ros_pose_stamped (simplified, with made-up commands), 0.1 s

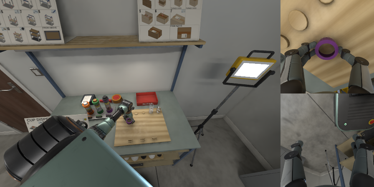R 74 -278 625, 14 -4 -99, 5 100 -4, 126, tips 0 -75 146, 12 74 147, -12 74 147. L 446 405 878, 0 0 -100, -2 -100 0, 53, tips 0 35 145, 12 -35 146, -12 -35 147. Base. Head 35 43. Camera 119 48 1682, 60 42 -69, 57 -82 0
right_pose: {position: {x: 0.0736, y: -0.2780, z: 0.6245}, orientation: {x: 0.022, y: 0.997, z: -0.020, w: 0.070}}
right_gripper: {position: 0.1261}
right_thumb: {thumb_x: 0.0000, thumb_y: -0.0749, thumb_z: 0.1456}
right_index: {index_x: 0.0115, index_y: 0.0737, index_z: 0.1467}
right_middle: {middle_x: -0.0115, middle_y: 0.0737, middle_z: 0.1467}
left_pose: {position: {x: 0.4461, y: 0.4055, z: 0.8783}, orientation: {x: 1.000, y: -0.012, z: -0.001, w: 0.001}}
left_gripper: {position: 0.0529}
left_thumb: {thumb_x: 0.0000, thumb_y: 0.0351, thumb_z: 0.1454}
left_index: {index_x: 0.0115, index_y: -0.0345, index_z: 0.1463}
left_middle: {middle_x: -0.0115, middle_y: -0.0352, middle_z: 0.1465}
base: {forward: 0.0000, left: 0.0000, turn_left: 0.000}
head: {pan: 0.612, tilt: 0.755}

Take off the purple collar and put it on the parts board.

right_pose: {position: {x: 0.0736, y: -0.2779, z: 0.6246}, orientation: {x: 0.022, y: 0.997, z: -0.020, w: 0.070}}
right_index: {index_x: 0.0115, index_y: 0.0736, index_z: 0.1468}
left_pose: {position: {x: 0.4459, y: 0.4052, z: 0.8828}, orientation: {x: 1.000, y: -0.018, z: -0.001, w: 0.001}}
left_gripper: {position: 0.0574}
left_thumb: {thumb_x: 0.0000, thumb_y: 0.0376, thumb_z: 0.1453}
left_index: {index_x: 0.0115, index_y: -0.0380, index_z: 0.1463}
left_middle: {middle_x: -0.0115, middle_y: -0.0386, middle_z: 0.1465}
head: {pan: 0.610, tilt: 0.755}
